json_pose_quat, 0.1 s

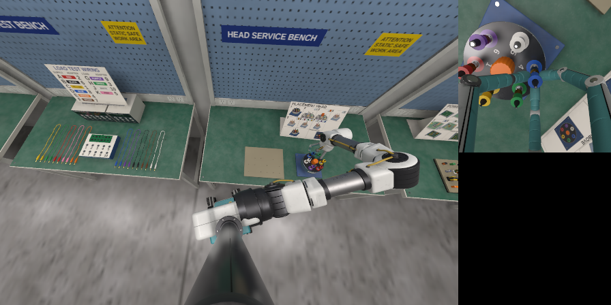R 245 -709 148, 3 0 -100, 96 -27 3, 13, tips 0 -13 199, 12 7 199, -10 6 199. Base. Camera 28 -29 1179, 35 -9 -93, -26 -96 -1
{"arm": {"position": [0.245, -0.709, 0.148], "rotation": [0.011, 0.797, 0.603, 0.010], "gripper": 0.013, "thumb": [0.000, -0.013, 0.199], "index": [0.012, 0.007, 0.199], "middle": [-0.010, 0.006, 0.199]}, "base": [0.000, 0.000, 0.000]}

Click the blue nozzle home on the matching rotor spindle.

{"arm": {"position": [0.246, -0.708, 0.148], "rotation": [0.011, 0.797, 0.603, 0.011], "gripper": 0.000, "thumb": [0.000, -0.009, 0.198], "index": [0.005, 0.003, 0.196], "middle": [-0.002, 0.003, 0.197]}}
